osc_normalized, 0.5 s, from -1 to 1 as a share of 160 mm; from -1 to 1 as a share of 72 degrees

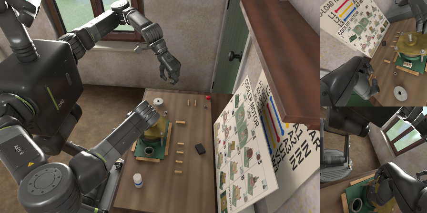R 363 -44 102, 9 8 -99, -66 75 0, 10, tips 18 29 106, 18 64 108, 6 44 74, -10 40 66, -22 39 59. L 455 206 164, 0 0 -100, -82 57 0, 9, tips 17 -30 106, 18 -64 108, 6 -43 74, -10 -40 66, -22 -39 60. Base. Camera 546 -530 744, -13 70 -70, 99 15 -3

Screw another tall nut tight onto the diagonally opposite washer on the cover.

[-0.006, 0.004, 0.004, 0.004, 0.003, 0.213, 0.80, 0.000, 0.000, 0.000, 0.000, 0.000, 0.000, 0.000, 0.000, 0.000, 0.000, 0.000, 0.000, 0.000, 0.000, 0.000, -0.001, 0.006, -0.001, 0.000, 0.000, 0.000, 0.81, 0.000, 0.000, 0.000, 0.000, 0.000, 0.000, 0.000, 0.000, 0.000, 0.000, 0.000, 0.000, 0.000, 0.000, 0.000, 0.000, 0.000, 0.000]
